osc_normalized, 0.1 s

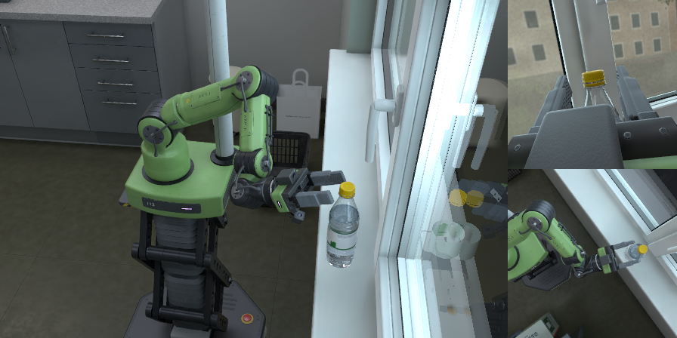R 333 486 1331, 26 86 44, 96 -29 0, 58. Camera 1205 509 2093, -75 -16 -64, -19 98 -2

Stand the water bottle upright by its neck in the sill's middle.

[-0.018, -0.065, 0.020, 0.020, -0.006, -0.001, -0.24]
